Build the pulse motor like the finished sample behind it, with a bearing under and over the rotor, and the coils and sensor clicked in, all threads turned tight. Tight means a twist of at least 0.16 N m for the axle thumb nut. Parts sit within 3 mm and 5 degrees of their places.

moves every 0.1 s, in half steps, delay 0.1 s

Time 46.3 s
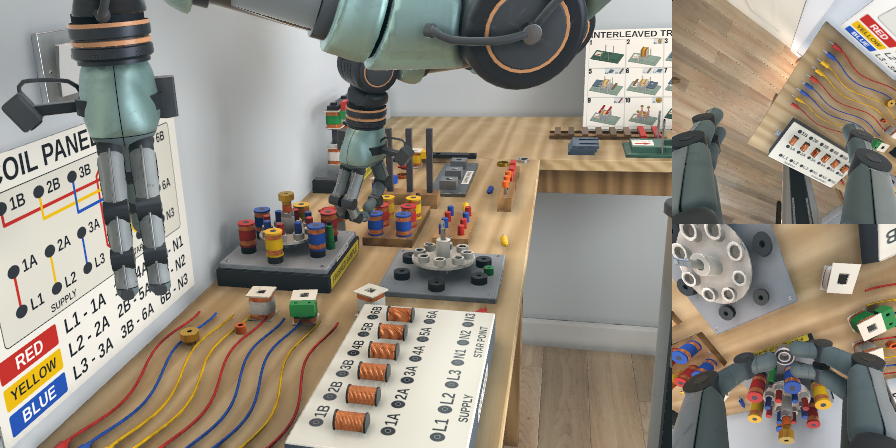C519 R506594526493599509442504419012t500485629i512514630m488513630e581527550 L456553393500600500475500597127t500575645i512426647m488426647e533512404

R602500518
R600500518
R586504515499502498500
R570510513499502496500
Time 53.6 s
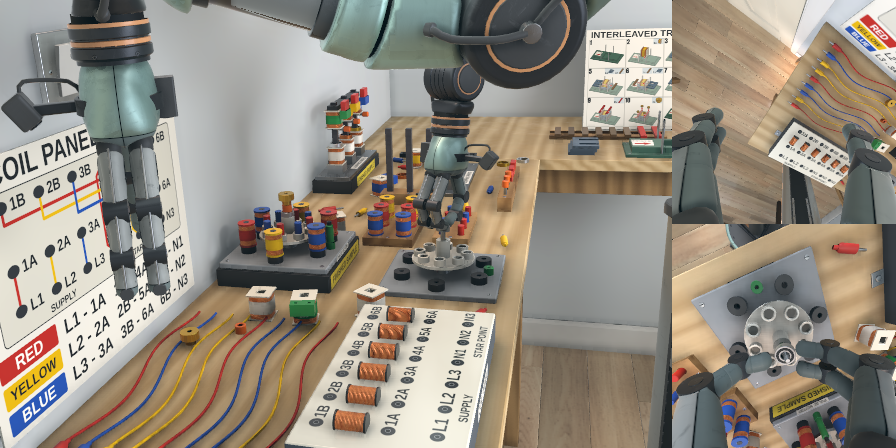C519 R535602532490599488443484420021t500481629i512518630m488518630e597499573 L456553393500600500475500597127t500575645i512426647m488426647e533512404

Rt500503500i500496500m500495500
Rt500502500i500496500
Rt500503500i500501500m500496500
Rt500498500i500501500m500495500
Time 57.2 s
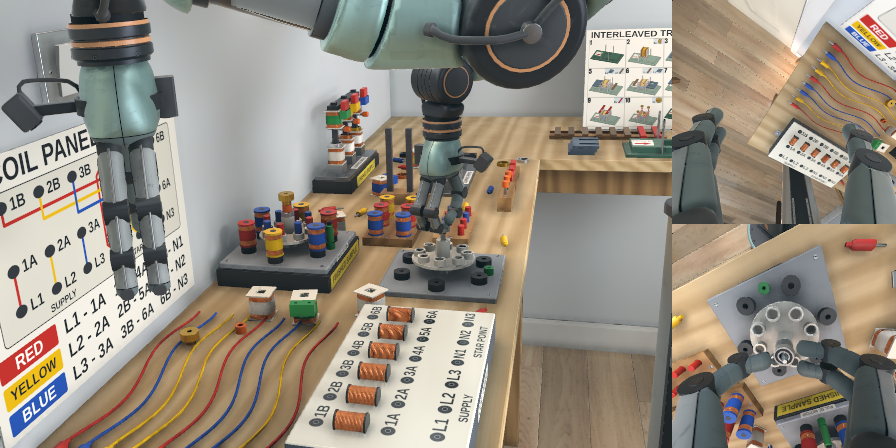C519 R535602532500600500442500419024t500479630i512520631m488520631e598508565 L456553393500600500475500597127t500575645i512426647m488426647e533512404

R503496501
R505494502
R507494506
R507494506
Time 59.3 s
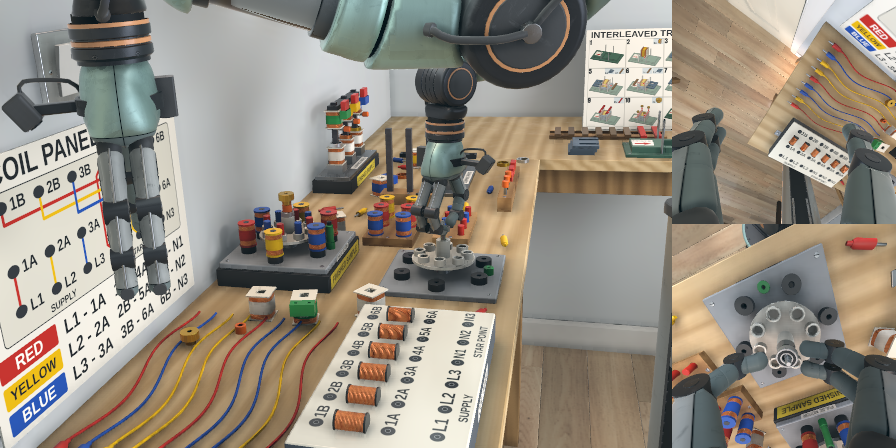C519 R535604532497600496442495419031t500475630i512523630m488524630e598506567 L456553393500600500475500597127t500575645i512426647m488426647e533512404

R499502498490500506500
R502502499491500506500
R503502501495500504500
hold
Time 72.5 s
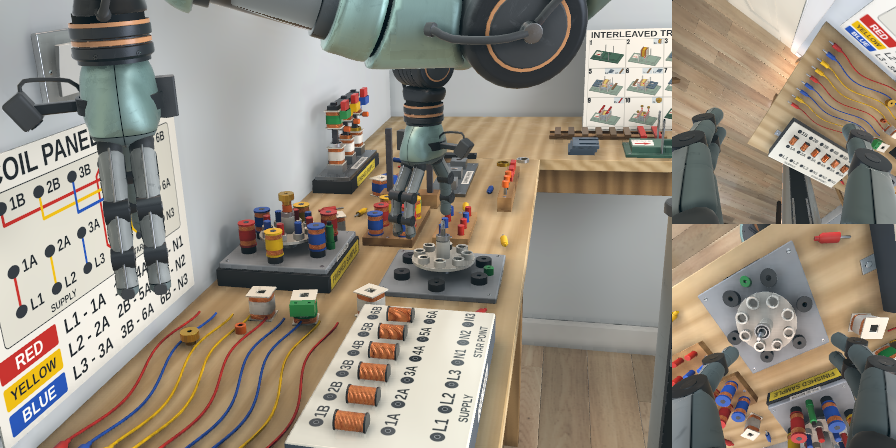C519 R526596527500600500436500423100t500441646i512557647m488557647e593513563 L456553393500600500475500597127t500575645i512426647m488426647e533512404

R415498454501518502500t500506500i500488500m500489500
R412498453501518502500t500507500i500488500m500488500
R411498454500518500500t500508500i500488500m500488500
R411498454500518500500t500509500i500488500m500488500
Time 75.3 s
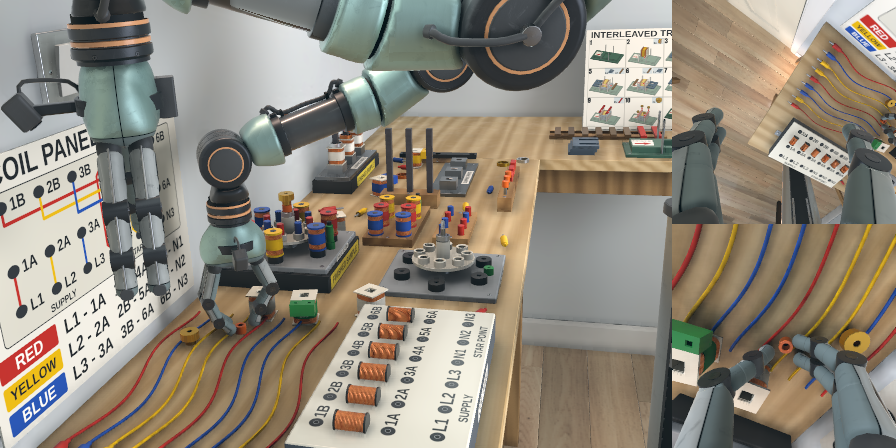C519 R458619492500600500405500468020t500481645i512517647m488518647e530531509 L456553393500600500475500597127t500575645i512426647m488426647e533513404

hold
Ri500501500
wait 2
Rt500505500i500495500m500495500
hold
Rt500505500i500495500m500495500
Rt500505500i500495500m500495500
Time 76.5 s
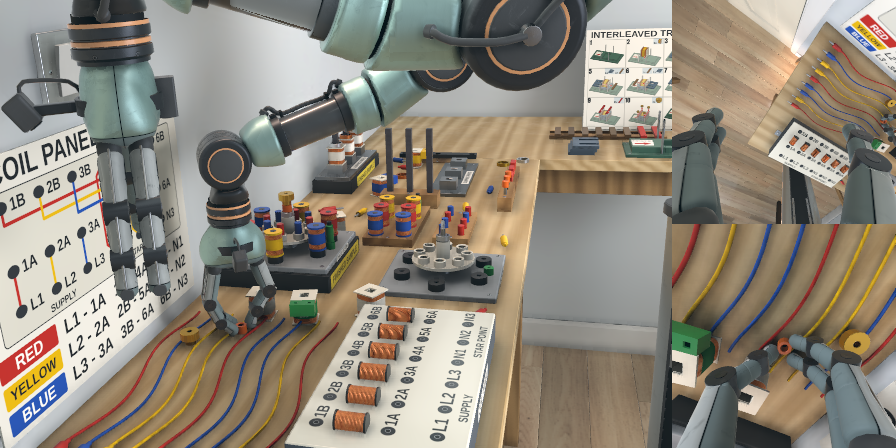C519 R458619492500600500405500468009t500486646i512514647m488510647e530531509 L456553393500600500475500597127t500575645i512426647m488426647e533513404

Rt500503499i500497499m500499499
Rt500507497i500494498m500498498
R503494501t500508497m500498498
R503486501i500493498
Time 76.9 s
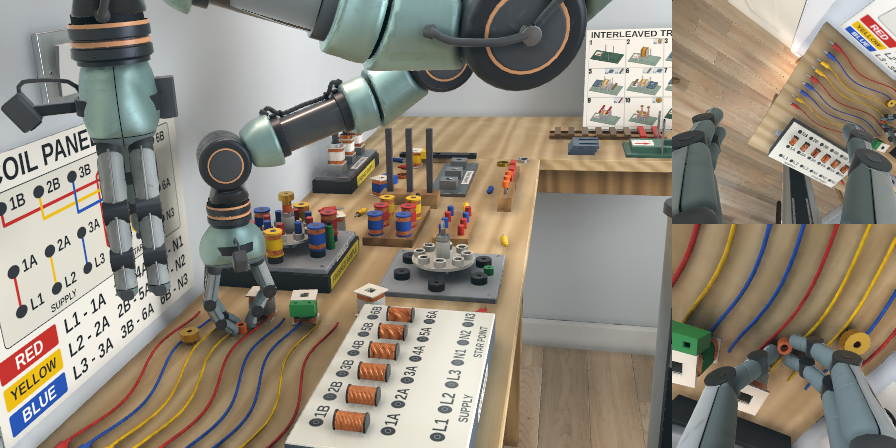C519 R458619492500600500405500468006t500487645i512514647m488506646e530531509 L456553393500600500475500597127t500575645i512426647m488426647e533513404

R506470504499498503500t500505498
R514452509i500492497
R523434514497496503500
R532424522497496503500t500504499
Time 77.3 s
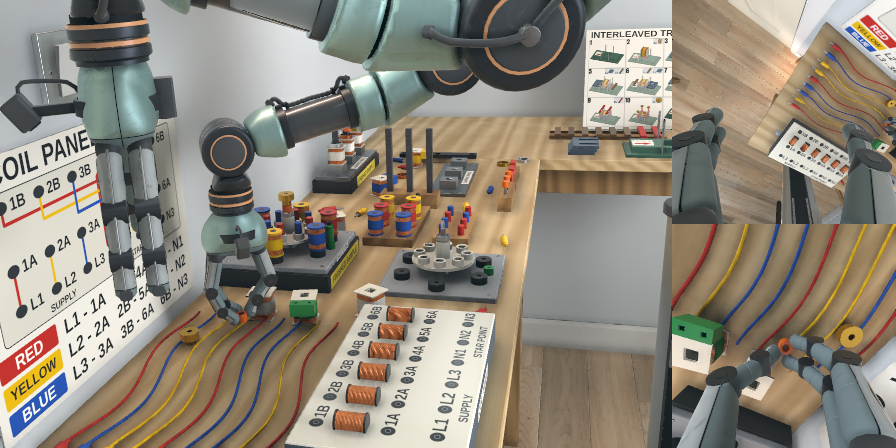C519 R459613493499600499406499467004t500489645i512514647m488504645e535533511 L456553393500600500475500597127t500575645i512426647m488426647e533513404

R542428529497496503500
R548444533496496501500
R548470535496496501500
R545498532496496501500
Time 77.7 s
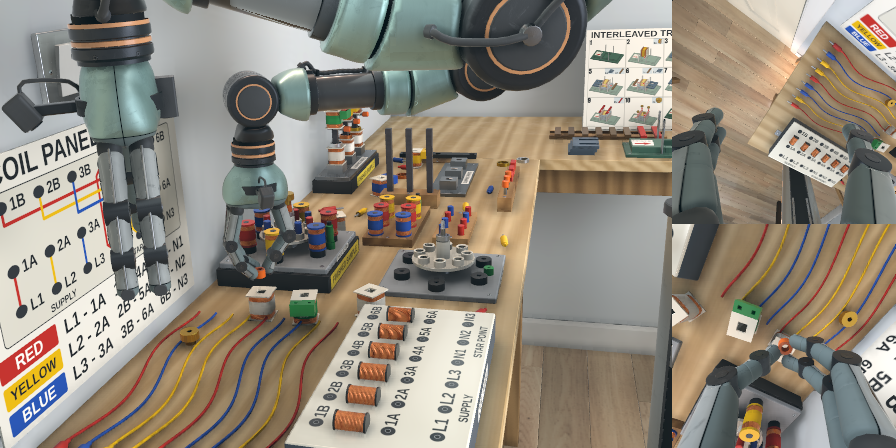C519 R467599499497600497407496464004t500488645i512514647m488504645e547536519 L456553393500600500475500597127t500575645i512426647m488426647e533513404

R536514525
R521516515501498502500
R511512506
R505506502500500500500
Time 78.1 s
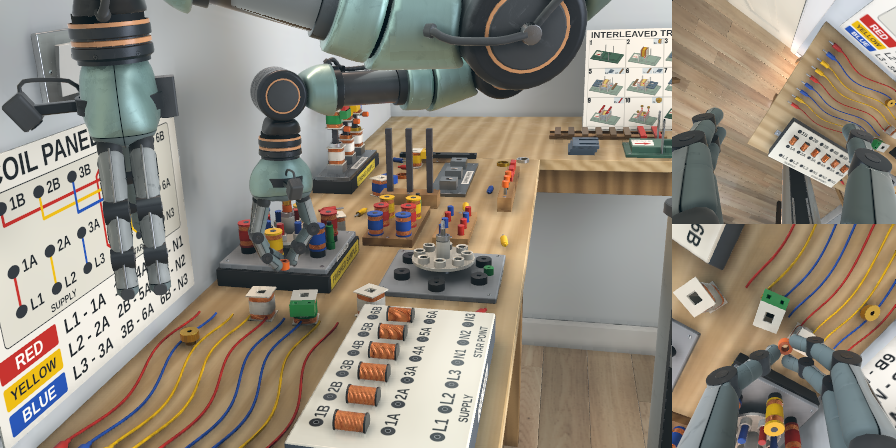C519 R474601504496600495408494462004t500488645i512514647m488504645e554536526 L456553393500600500475500597127t500575645i512426647m488426647e533513404

hold
hold
hold
B496500498
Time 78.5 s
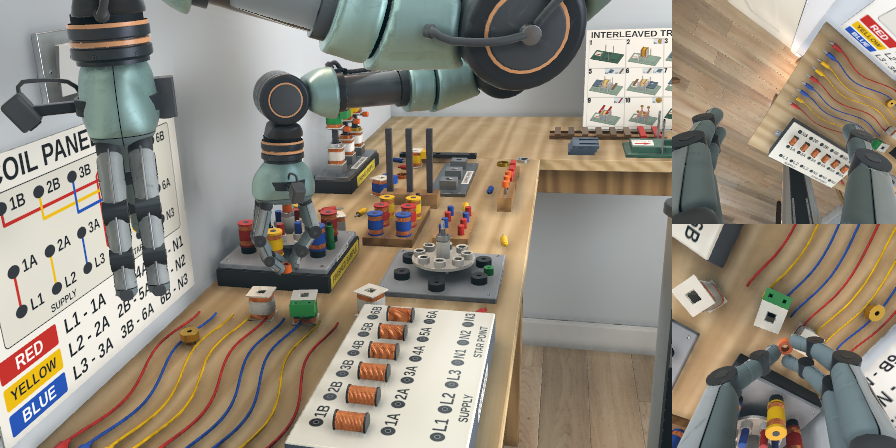C519 R474602504496600495408494462004t500488645i512514647m488504645e554536526 L456553393500600500475500597127t500575645i512426647m488426647e533513404

B485501493
B469502487
B455503481
B446503478
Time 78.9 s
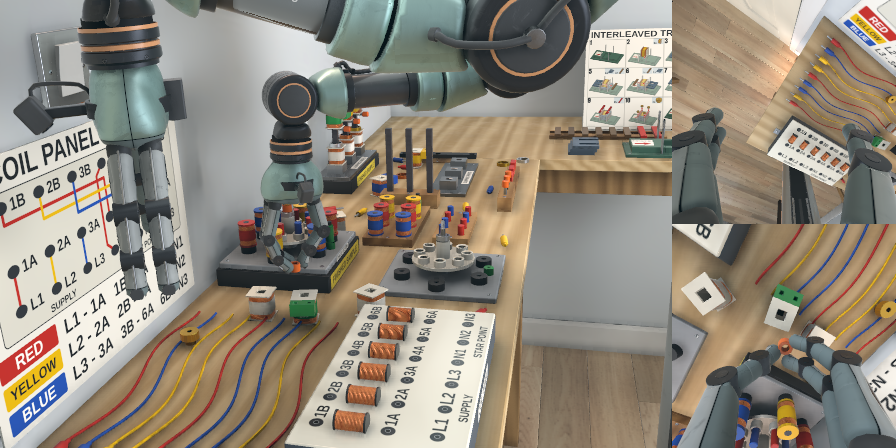C519 R480602507496600495407495464004t500488645i512514647m488504645e562536528 L459554396501600500477500597127t500575645i512426647m488426647e538513406

B444504477
B446504477
B455503481
B468502486
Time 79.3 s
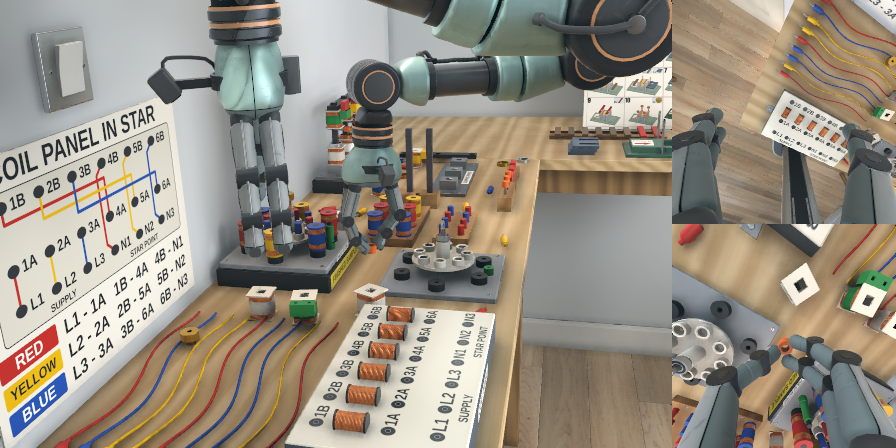C519 R509601520495600495405493470004t500488645i512514647m488504645e590536534 L482552411499600500484500599127t500575645i512426647m488426647e558513414

B485501493
hold
hold
hold
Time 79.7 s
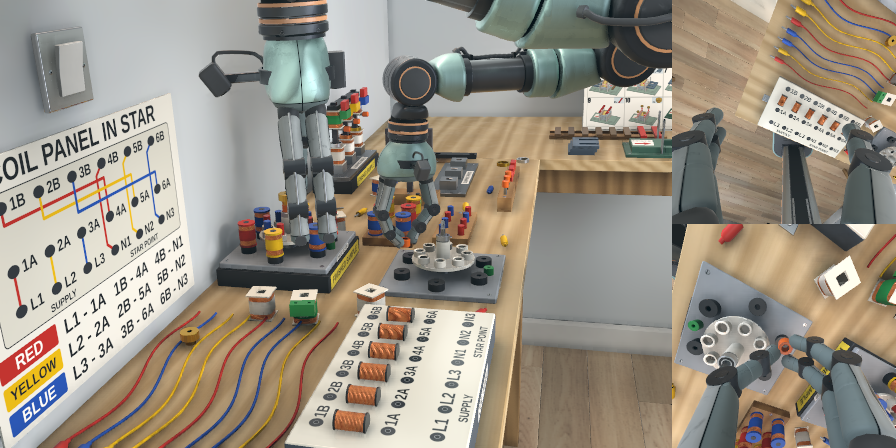C519 R519601523495600496404494473004t500488645i512514647m488504645e600536535 L488552415500600500487500599127t500575645i512426647m488426647e565512416

hold
hold
hold
hold
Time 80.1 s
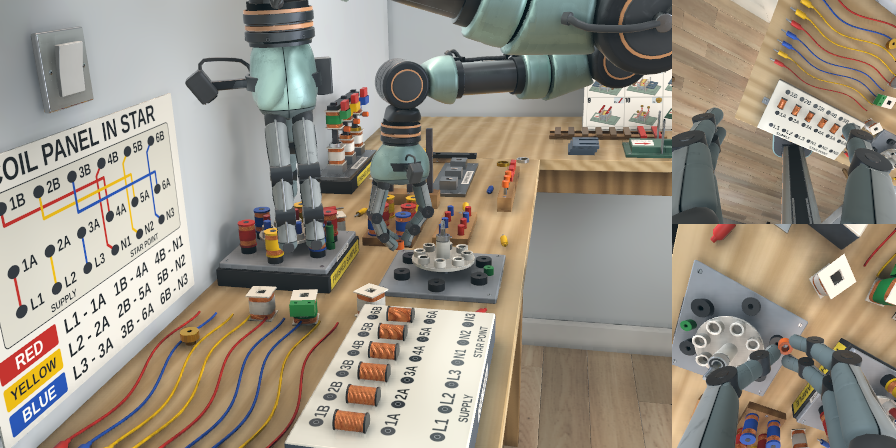C519 R517602523495600496404494473004t500488645i512514647m488504645e600536535 L486553414500600500486500599127t500575645i512426647m488426647e565513417

hold
hold
hold
R510490503
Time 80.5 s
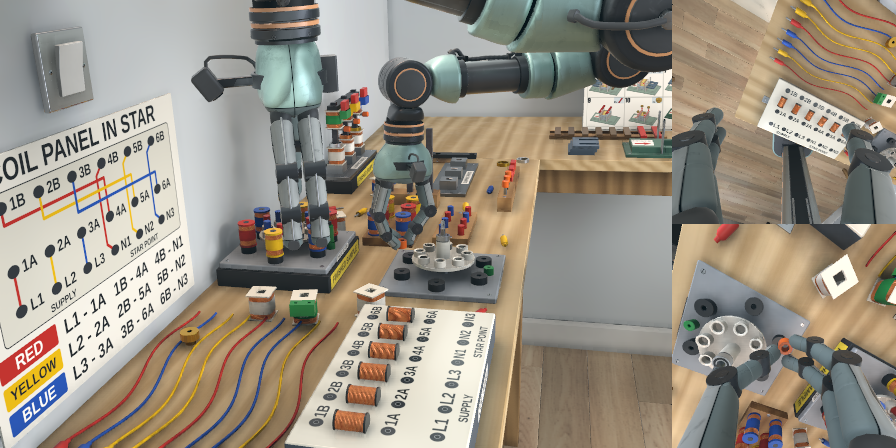C519 R518602523495600496404494473004t500488645i512514647m488504645e600536535 L487553415500600500487500599127t500575645i512426647m488426647e565512416

R520480507500498500500
R529466514
R539458521500496500500
R549460526500496500500
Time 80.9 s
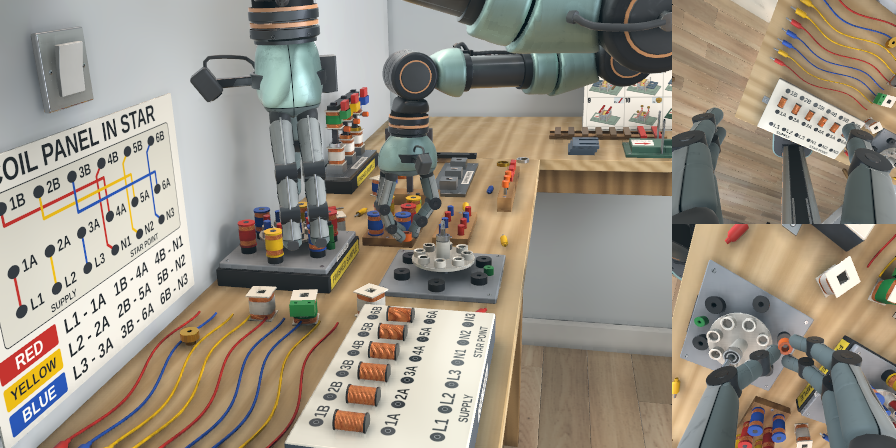C519 R521598525495600496404494472004t500488645i512514647m488504645e603536538 L487553414500600500486500599127t500575645i512426647m488426647e565513417

R554468528500496500500
R552484529500496500500
R544500523500496500500
R529508514
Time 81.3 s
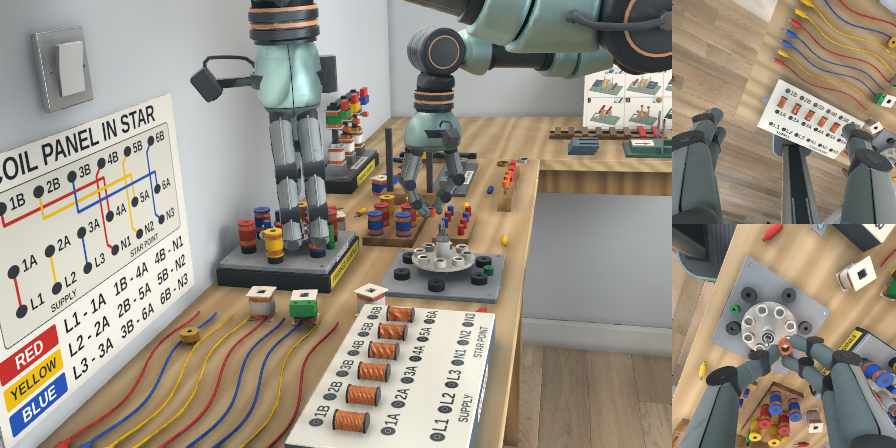C519 R531592531495600496405494469004t500488645i512514647m488504645e612533549 L487553415500600500487500599127t500575645i512426647m488426647e565513416

R515508505500498500500
R504506500
hold
R502498499
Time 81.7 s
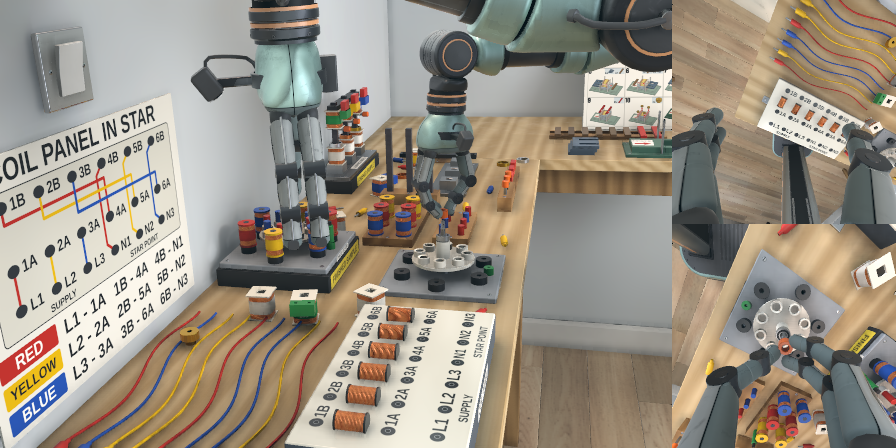C519 R535594533495600496406494468004t500488645i512514647m488504645e616531553 L487553415500600500487500599127t500575645i512426647m488426647e565512416

hold
hold
hold
R502502499498500501500
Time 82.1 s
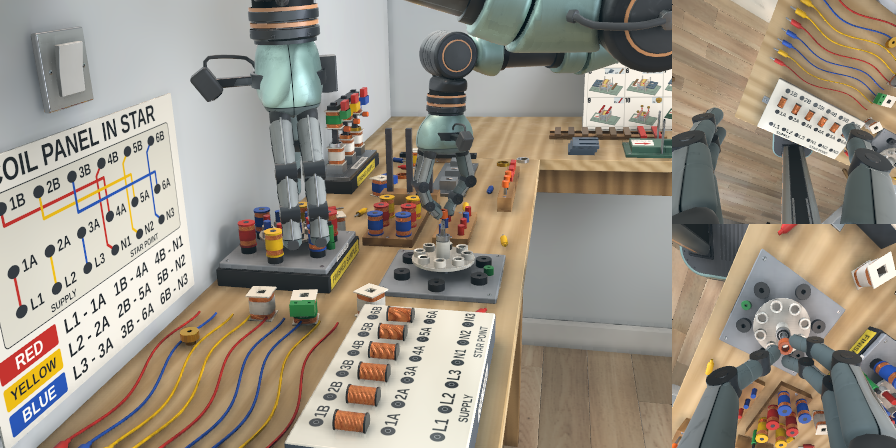C519 R535594533495600496406494468004t500488645i512514647m488504645e616531553 L487553415500600500486500599127t500575645i512426647m488426647e565513416

R502508499
R504512499
R504516499
R504520499
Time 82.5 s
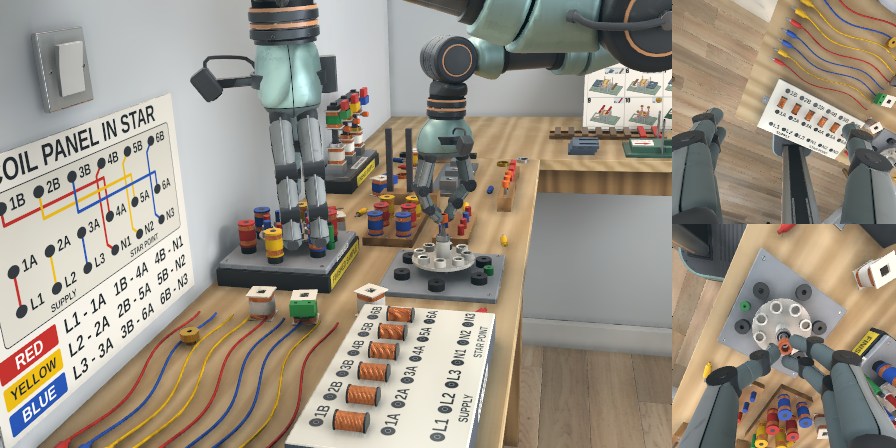C519 R535596533495600495406494468004t500488645i512514647m488504645e616531553 L487553415500600500487500599127t500575645i512426647m488426647e565513416

R502520499
R502518499
R502514499
R502508499
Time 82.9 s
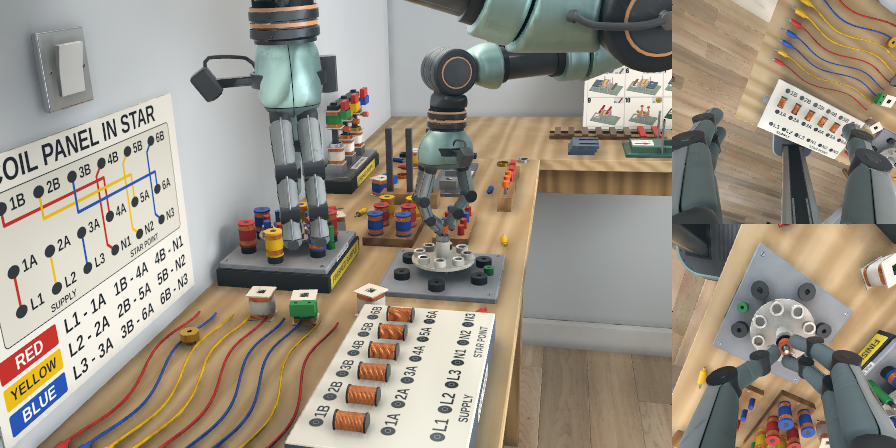C519 R535600533495600495406494468004t500488645i512514647m488504645e616532551 L487553415500600500487500599127t500575645i512426647m488426647e565513416

R502502499
hold
hold
Rt500502499i500496498
Rt500499500i500499500
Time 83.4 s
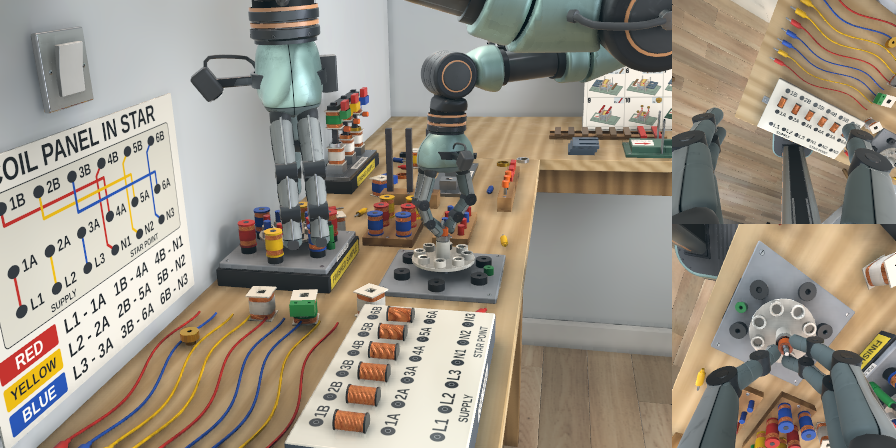C519 R535601533495600495406493468004t500488645i512514647m488504645e616532550 L487553415500600500487500599127t500575645i512426647m488426647e565513416

R502498499t500498500i500502500m500502500
Rt500497500i500503500m500503500
Rt500496500i500504500m500505500
Rt500495500i500505500m500510501
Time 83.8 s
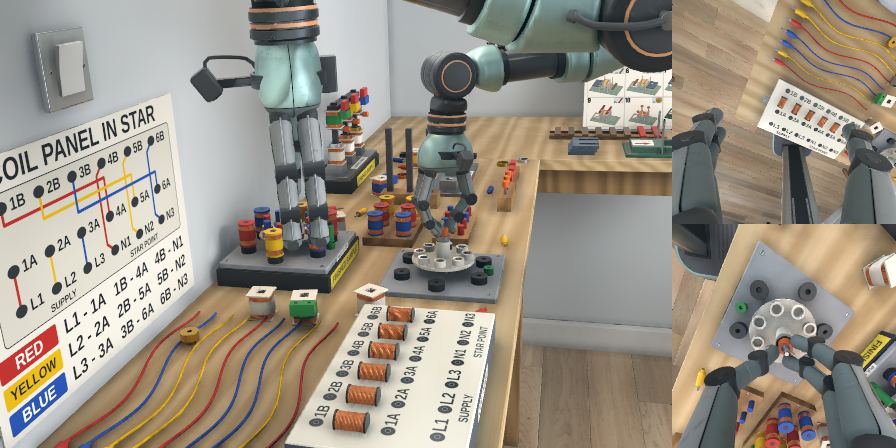C519 R535601533495600495406494468008t500486645i512515647m488505645e616532550 L487553415500600500487500599127t500575645i512426647m488426647e565513416

Ri500502500m500510501
hold
Rm500505501
hold
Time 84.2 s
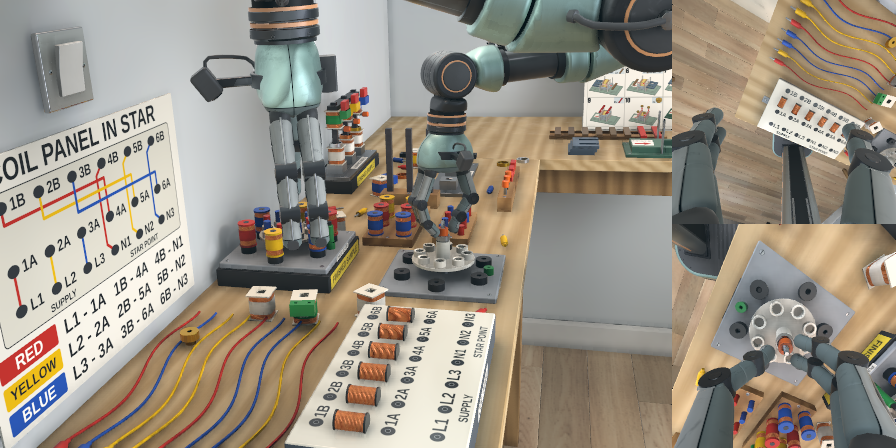C519 R535601533495600495406494468019t500481645i512519647m488515646e616532550 L487553415500600500487500599127t500575645i512426647m488426647e565513416

R502494499i500499500
R503488501500502500500
R503482512499508498500
R501478530499516498500
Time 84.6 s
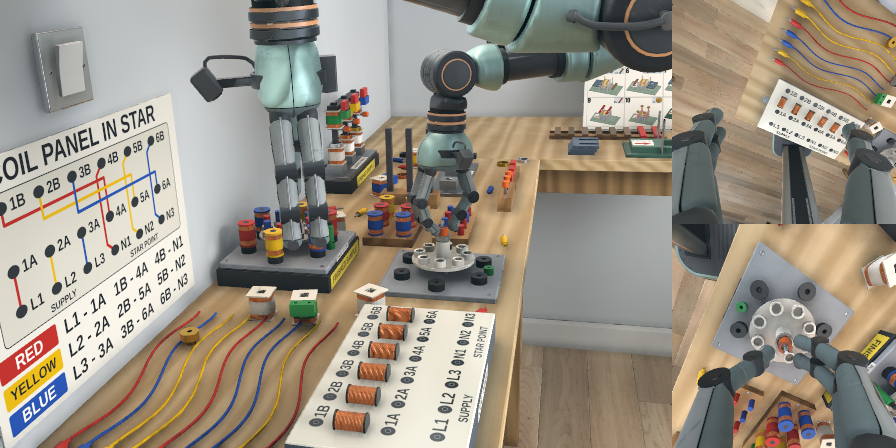C519 R535600533495600495405494468020t500481645i512518647m488518646e616532551 L487553415500600500487500599127t500575645i512426647m488426647e565513416

R502480553502522499500
R502488575502526499500
R501492590502528499500
R501496599501530497500
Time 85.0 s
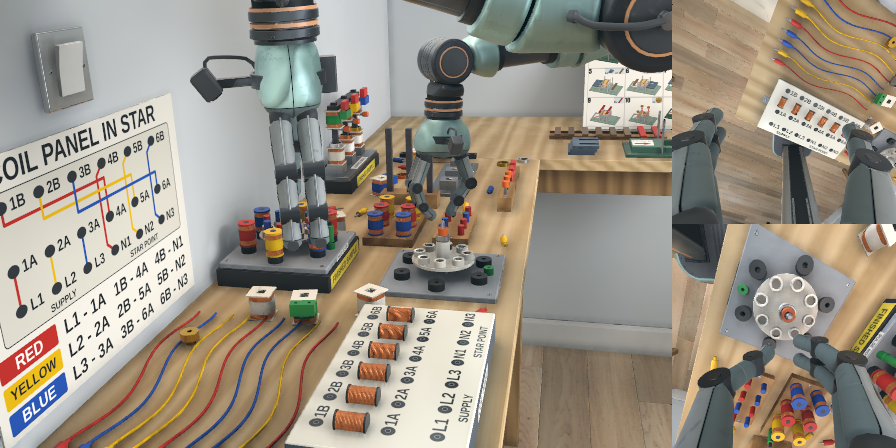C519 R535597543495600496402495482020t500481645i512518647m488518646e615526563 L487553414500600500487500599127t500575645i512426647m488426647e565513416

R500498601501530497500
R500498597501530497500
R501496599502530499500
R501496599502528499500
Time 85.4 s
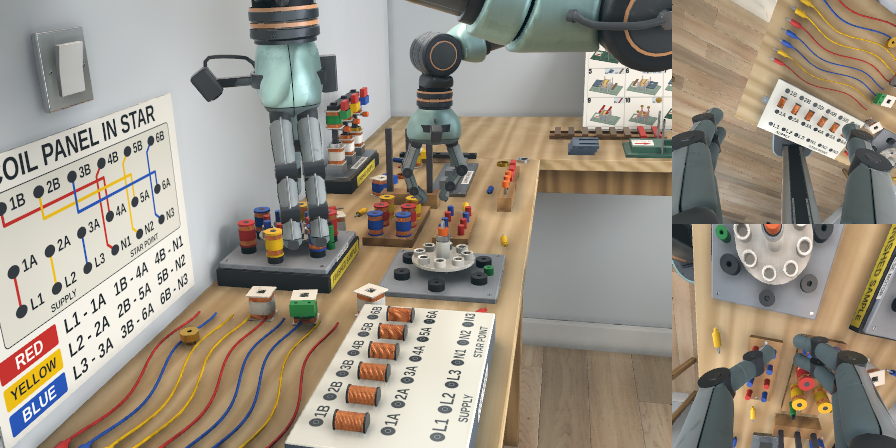C519 R534597565497600498400497504020t500481645i512518647m488518646e611514580 L487553415500600500487500599127t500575645i512426647m488426647e565513416

R501498601501528497500
R503502598501530497500
R502510596502530499500
R501520594502530499500
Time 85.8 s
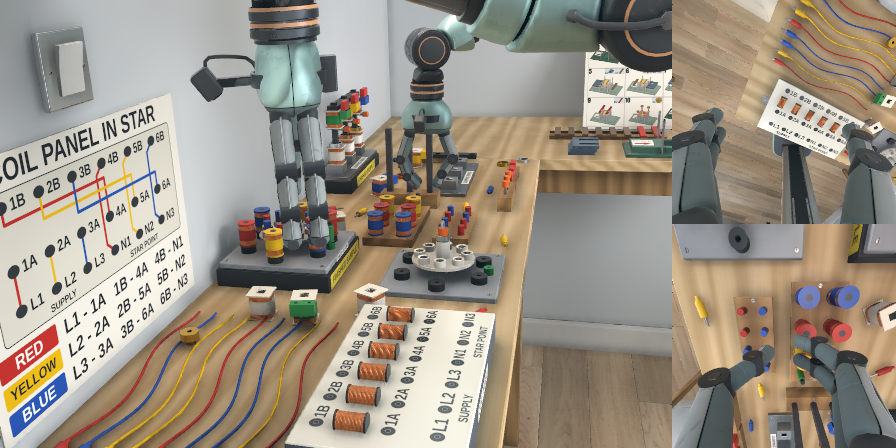C519 R534597586498600499403499526020t500481645i512518647m488518646e607504588 L487553415500600500487500599127t500575645i512426647m488426647e565513416

R500528582501528497500
R501534566501526497500
R501532545502520499500
R503524525502512499500
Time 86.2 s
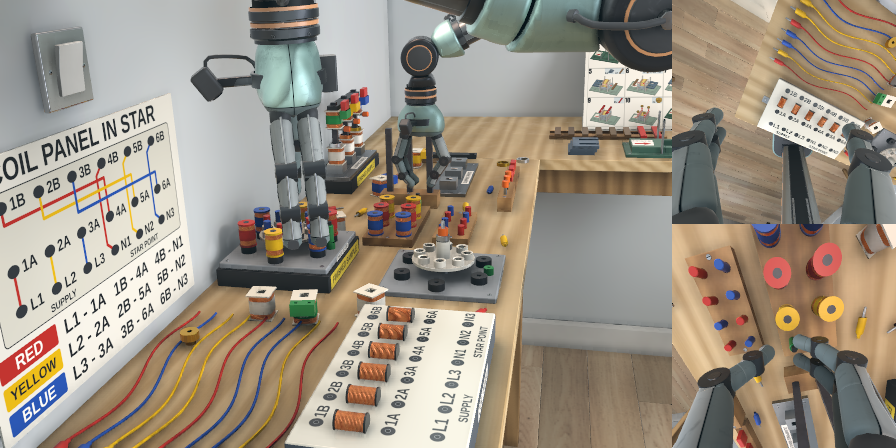C519 R534603605500600499411500546020t500481645i512518647m488518646e602506586 L487553415500600500487500599127t500575645i512426647m488426647e565513416

R504514509502508499500
R503504501
hold
hold
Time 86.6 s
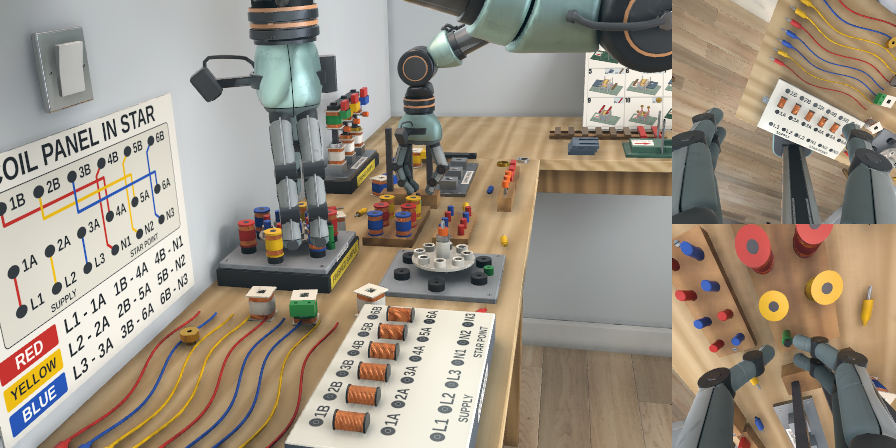C519 R534607608500600500414500552020t500481645i512518647m488518646e599509584 L487553415500600500486500599127t500575645i512426647m488426647e565513416

hold
R502502499t500502499i500498499m500499500
R500510500t500505498i500495498m500497499
R500516500t500501500i500498500m500499500
R499518498t500503499i500497499m500498499
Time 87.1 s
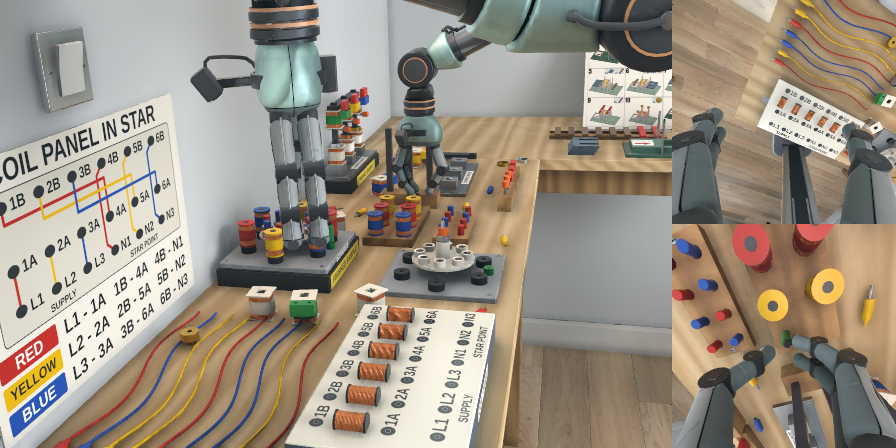C519 R534608609500600500414500552017t500483645i512516646m488517646e598510583 L487553415500600500486500599127t500575645i512426647m488426647e565513416

R501516497t500504499i500497499m500497499
R504510499t500499501i500501501m500500501
Rm500501501
Ri500503501m500502501
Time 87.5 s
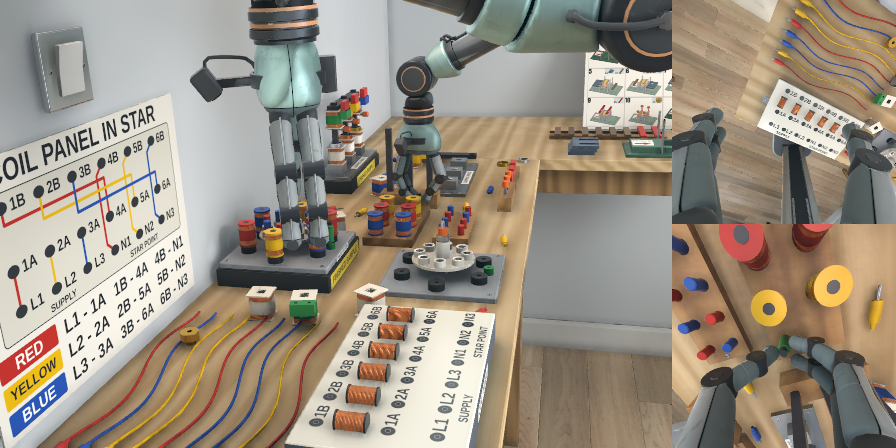C519 R533612609500600500414500552011t500486644i512514645m488515646e596513580 L487553415500600500487500599127t500575645i512426647m488426647e565513416

hold
hold
Rt500505500i500495500m500495500
Ri500495500
Rt500505500i500495500
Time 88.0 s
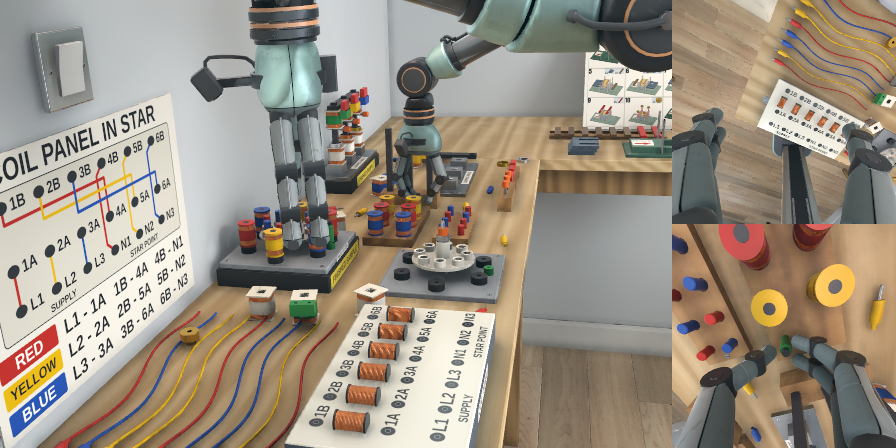C519 R534612609500600500414500552016t500483645i512516646m488516646e596513580 L487553415500600500487500599127t500575645i512426647m488426647e565513416

Rt500505500i500495500m500495500
Rt500499500i500499500m500495500
Rt500499500m500495500
Ri500500499m500495500
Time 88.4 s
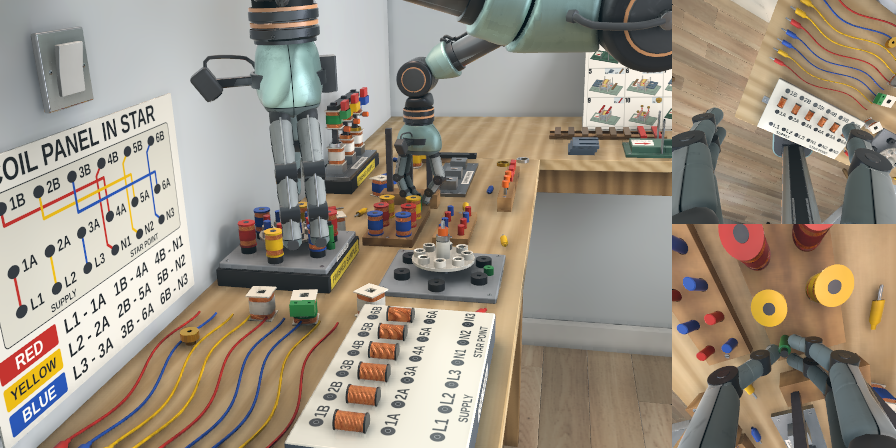C519 R533612609500600500414500552006t500488646i512513648m488509647e596513580 L487553415500600500487500599127t500575645i512426647m488426647e565513416

Rt500504499i500497499m500499500
Rt500508497i500494498m500498498
Rt500508497i500493498m500498498
R501494497i500492497
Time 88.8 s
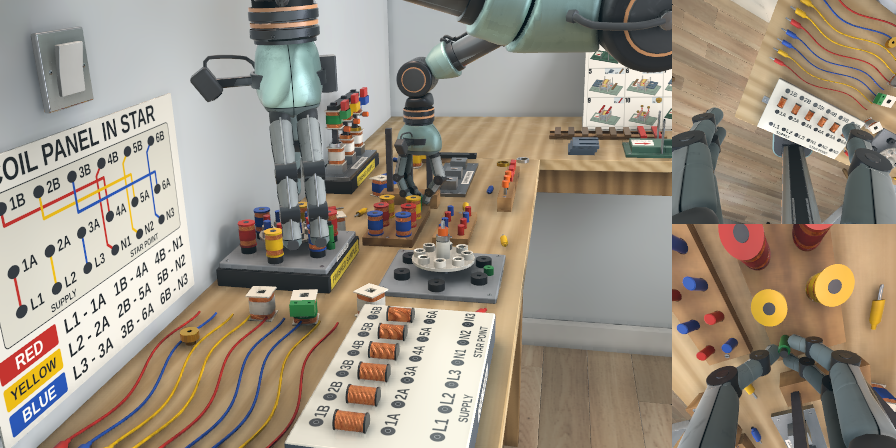C519 R534612609500600500414500552004t500489645i512513647m488506646e596513580 L487553415500600500487500599127t500575645i512426647m488426647e565513416

R501486497500502500500
R506468493501506502500i500491497
R509448486501514502500
R518436469501522502500
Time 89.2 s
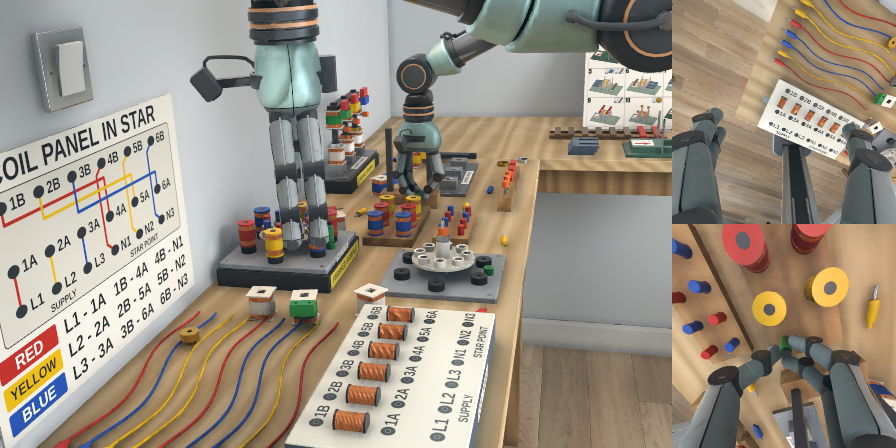C519 R533609608500600500415500553002t500490645i512513647m488504645e598511582 L487553415500600500487500599127t500575645i512426647m488426647e565513416

R528436450501526502500
R538450429500530500500
R546470411498532501500
R549486403499532503500
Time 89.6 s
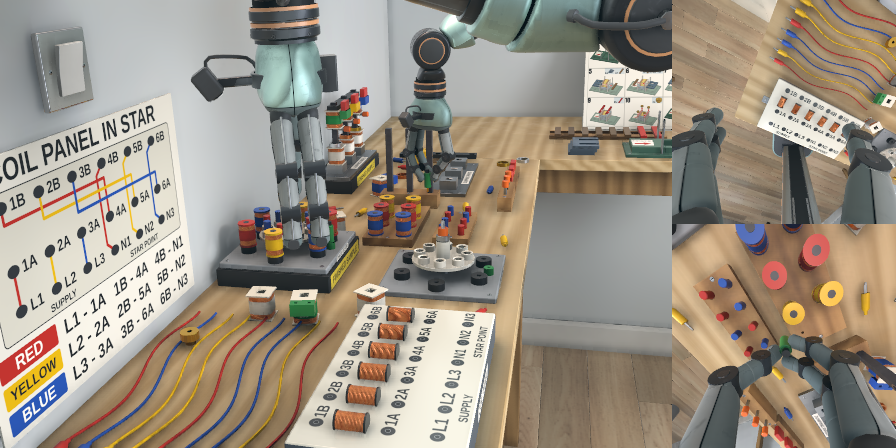C519 R539597599499600501426498568002t500490645i512513647m488504645e608498592 L487553415500600500487500599127t500575645i512426647m488426647e565513416

R549494401499532503500
R548496399499534503500
R545498396500534500500
R534498396500532500500
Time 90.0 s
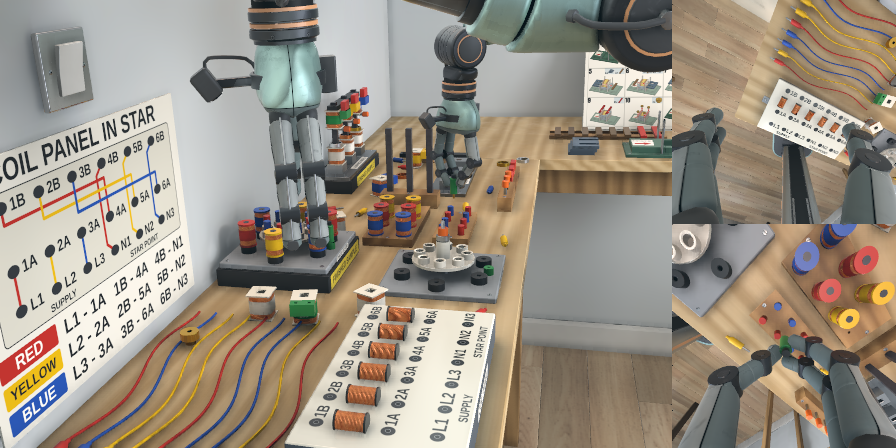C519 R549596578497600501444497583002t500490645i512513647m488504645e615494594 L487553415500600500486500599127t500575645i512426647m488426647e565512416

R520498395501532502500
R512498390501532502500
R504498391501532502500
R501500390500532500500
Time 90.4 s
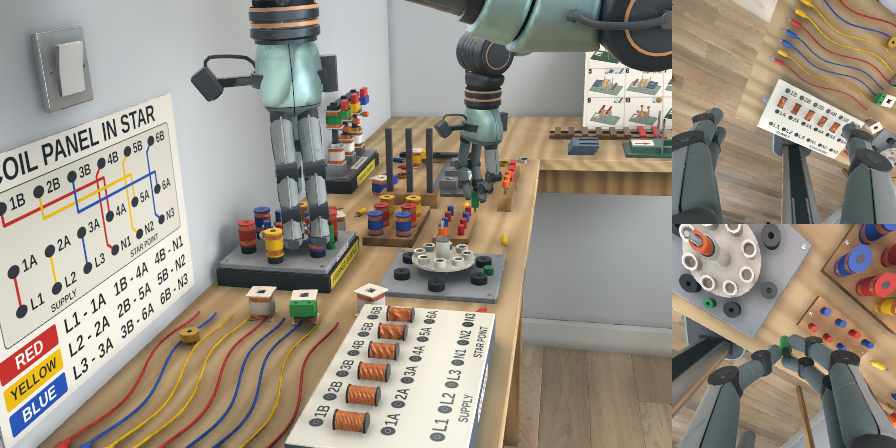C519 R554596556497600503465496594002t500490645i512513647m488504645e626510580 L487553415500600500487500599127t500575645i512426647m488426647e565512416

R500506392500530500500
R501518405503530501500
R502532419503530501500t500504499
R504538447500524500500
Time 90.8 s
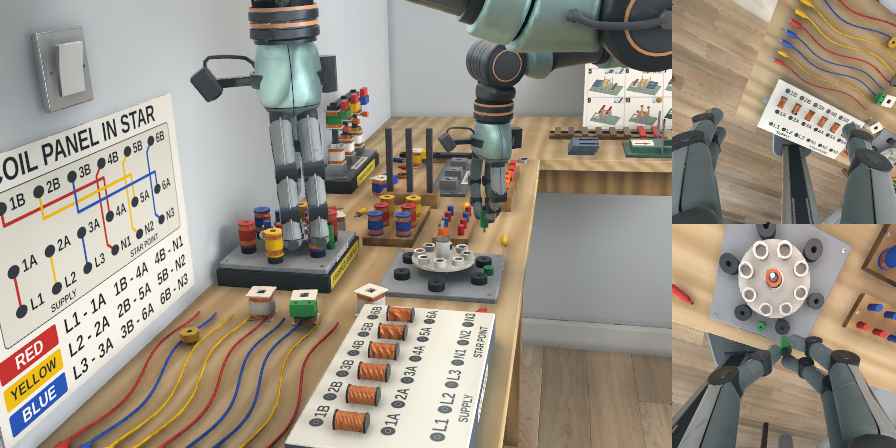C519 R554598533497600504488495599002t500490645i512513647m488504645e632528549 L487553415500600500487500599127t500575645i512426647m488426647e565512416

R503532471501516502500
R503522490501508502500
hold
hold
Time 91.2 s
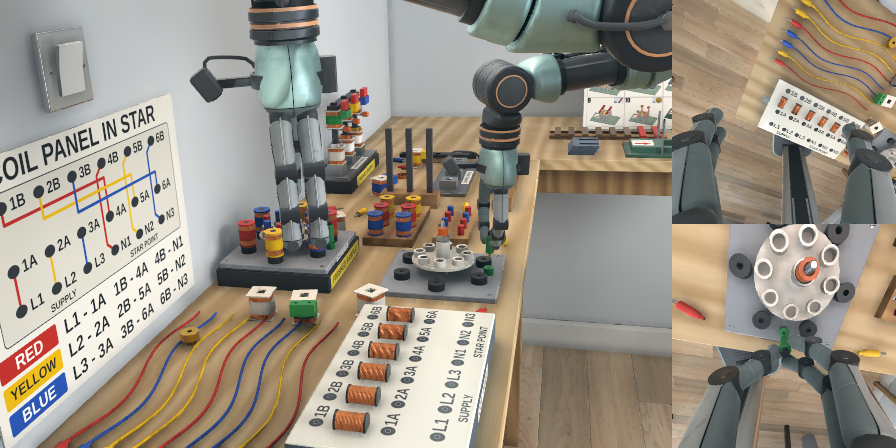C519 R554605526497600505501495600002t500489646i512512647m488504645e633532535 L487553414500600500487500599127t500575645i512426647m488426647e565512416

R502498499500500500500
hold
R502502499499500498500
R502506499497500497500
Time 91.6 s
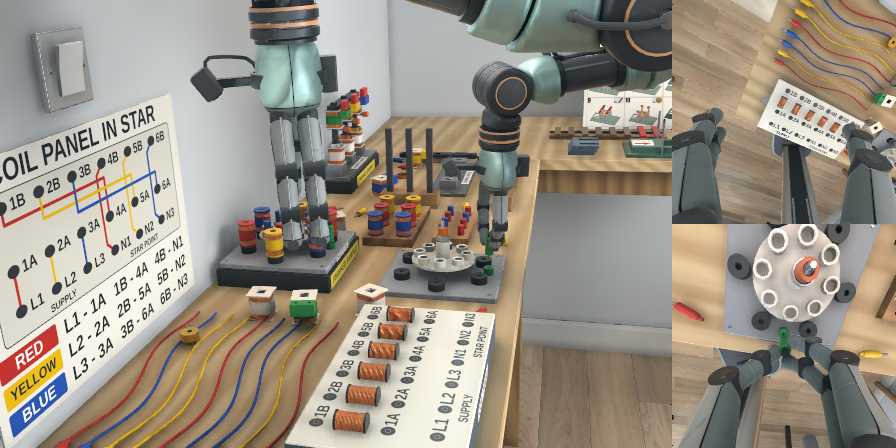C519 R554605526497600505502495600002t500489646i512512647m488504645e633532535 L487553415500600500487500599127t500575645i512426647m488426647e565512416

R501512502
R500516500497500499500
R502518499
R502516499
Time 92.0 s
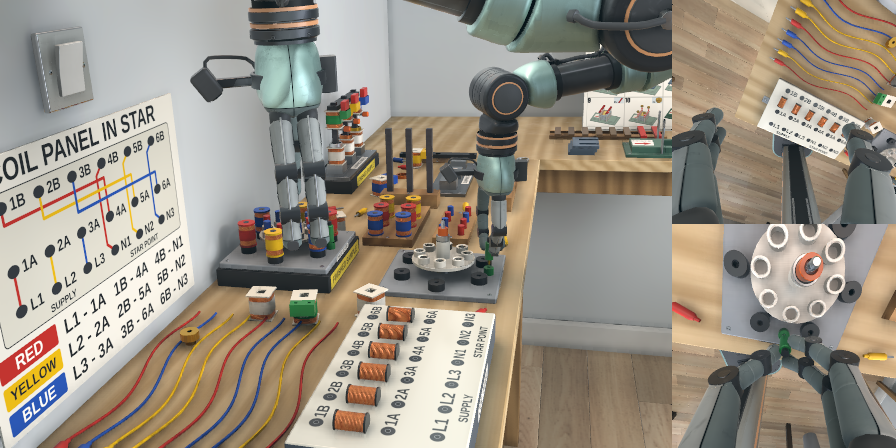C519 R554608526499600504502497600002t500489646i512512647m488504645e631532536 L487553415500600500487500599127t500575645i512426647m488426647e565512416

R504510499
hold
R502500499
hold
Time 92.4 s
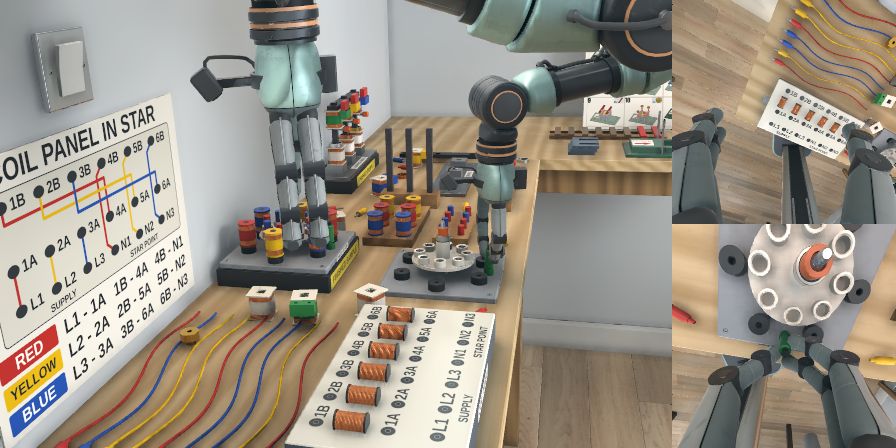C519 R554610526499600503501497600002t500489645i512512647m488504645e631532536 L487553414500600500486500599127t500575645i512426647m488426647e565512416

hold
Rt500514494i500484493m500493497
R501500497t500526484i500474486m500483490
R501504497t500535475i500466479m500476485
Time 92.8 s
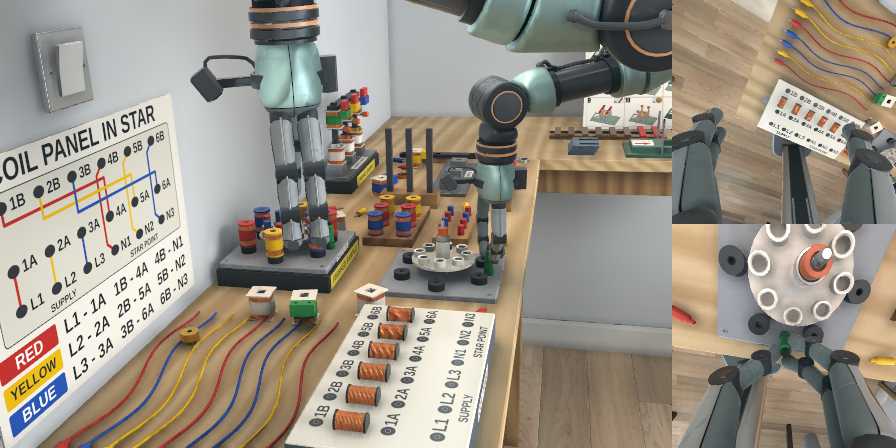C519 R554610526499600503501497600000t500490645i512512647m488503644e631532536 L487553415500600500487500599127t500575645i512426647m488426647e565512416

R503510497t500533476i500465478m500480487
R504516499t500531478i500464478m500483489
R504520499t500530479
R504524499i500463478
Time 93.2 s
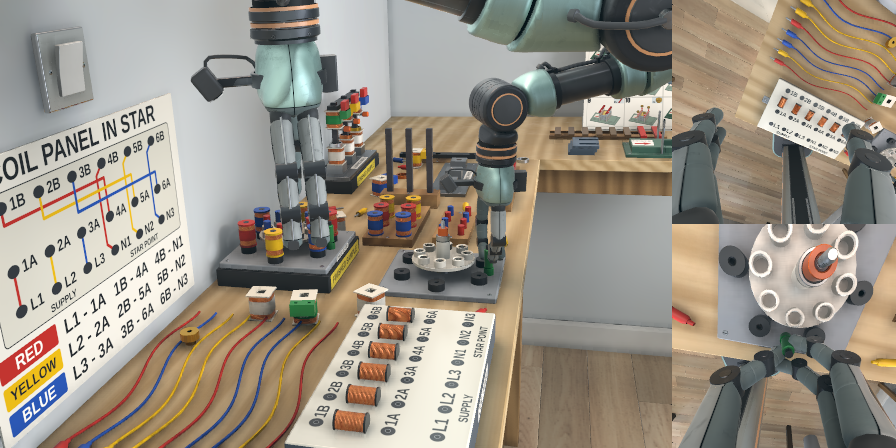C519 R553611525498600504501496600000t500494643i512513646m488495640e630533535 L487553414500600500487500599127t500575645i512426647m488426647e565512416

R504524500t500532477i500466482
R504524500
hold
hold
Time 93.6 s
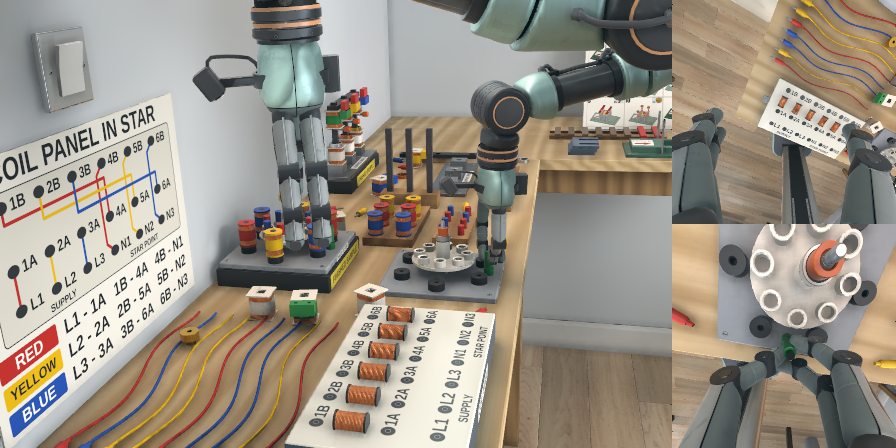C519 R553612525498600504501496600000t500495642i512515647m488495640e630533534 L487553414500600500487500599127t500575645i512426647m488426647e564512416

hold
R504512505
R504506505
R504500505
R503494503
